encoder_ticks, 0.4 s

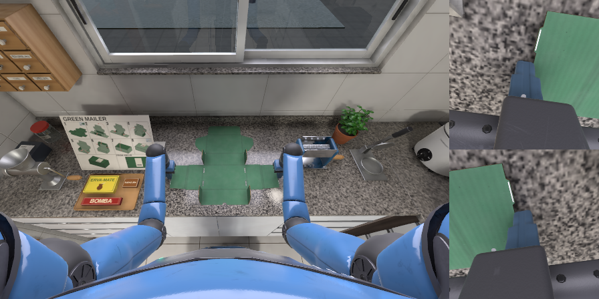R joints 10 12 83 -1 -95 -10, 505 -294 21, 0 -1 -100, -1 -100 1, 0. L joints 9 12 83 0 -95 -9, 507 281 21, 0 1 -100, -1 -100 -1, 0. Torso joints 836. Base. Head -1 56. Camera 102 -1 850, 57 -1 -82, -1 -100 0
2163,2183,2996,2041,969,1937,0,2145,2185,2995,2043,966,1947,0,836,0,0,2048,2039,2680

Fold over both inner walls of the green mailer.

2165,2187,3054,2093,898,1940,1,2149,2191,3050,2096,896,1953,0,835,0,0,2048,2039,2679
